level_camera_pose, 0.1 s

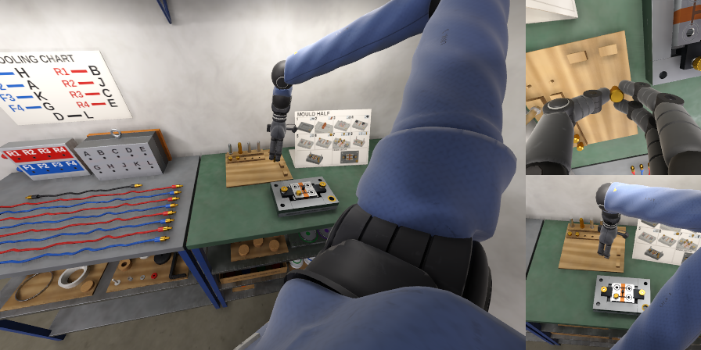R 57 482 710, -7 99 -7, -9 -8 -99, 7, tips 0 -15 175, 15 17 178, -15 11 176. Base. Head -44 40. Camera 609, 0 65 76, 100 0 0
R514621427493599493491492401007t500500500i500500500m500500500 B500500500 E500500

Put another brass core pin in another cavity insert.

R523619418495600492491491401000t500525487i500475489m500485494
